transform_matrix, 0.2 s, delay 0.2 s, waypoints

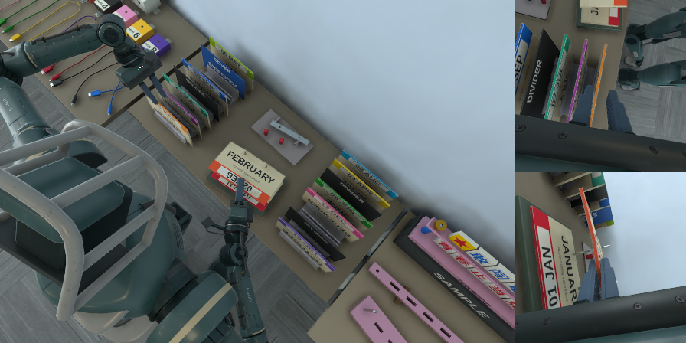R 356 -27 854, 76 64 -9, 10 2 99, 5. L 354 304 948, 0 -50 -87, -100 0 0, 20. Base. Camera 154 -236 1807, 26 20 -95, 69 -72 4
right matrix: -0.637 0.102 0.764 0.356 0.769 0.024 0.638 -0.027 0.047 0.994 -0.094 0.854; gripper: 0.005
left matrix: 0.003 -1.000 -0.001 0.354 -0.866 -0.002 -0.500 0.304 0.500 0.002 -0.866 0.948; gripper: 0.020
base: 0.000 0.000 0.000

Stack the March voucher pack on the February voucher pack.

right matrix: -0.631 0.108 0.768 0.357 0.774 0.018 0.633 -0.027 0.055 0.994 -0.095 0.855; gripper: 0.000
left matrix: 0.003 -1.000 -0.001 0.355 -0.866 -0.002 -0.500 0.304 0.500 0.002 -0.866 0.947
base: 0.001 -0.001 -0.001
